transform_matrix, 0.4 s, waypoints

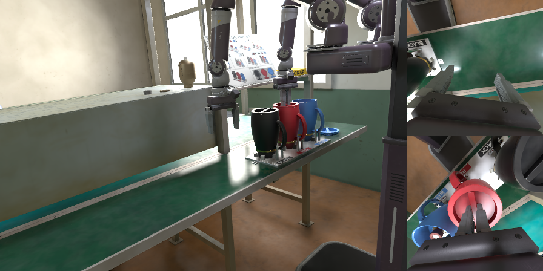R 349 -12 966, 0 0 -100, 50 87 0, 11. L 345 388 945, 0 0 -100, 34 94 0, 94. Base. Camera -418 1100 1197, 75 -61 -25, -64 -76 -9
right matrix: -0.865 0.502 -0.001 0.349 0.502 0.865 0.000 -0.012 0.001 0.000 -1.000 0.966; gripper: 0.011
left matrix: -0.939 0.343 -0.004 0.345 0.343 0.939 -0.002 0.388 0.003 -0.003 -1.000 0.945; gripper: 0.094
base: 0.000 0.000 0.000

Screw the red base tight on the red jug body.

right matrix: -0.865 0.502 0.000 0.349 0.502 0.865 -0.001 -0.012 0.000 -0.001 -1.000 0.967; gripper: 0.034
